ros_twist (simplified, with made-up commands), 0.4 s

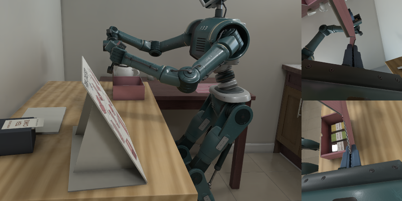R 561 -187 170, 0 77 -64, 100 -1 -1, 2. L 543 64 248, 0 -100 0, 80 0 60, 2. Base. Camera 578 1459 405, -14 -95 -28, -99 14 3

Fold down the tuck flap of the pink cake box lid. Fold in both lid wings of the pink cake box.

right_twist: {linear: {x: 0.000, y: 0.000, z: 0.000}, angular: {x: 0.00, y: 0.00, z: 0.00}}
right_gripper: {position: 0.000}
left_twist: {linear: {x: -0.027, y: 0.000, z: -0.061}, angular: {x: -0.01, y: -2.09, z: 0.03}}
left_gripper: {position: 0.000}
cmd_vel: {linear: {x: 0.000, y: 0.000}, angular: {z: 0.000}}
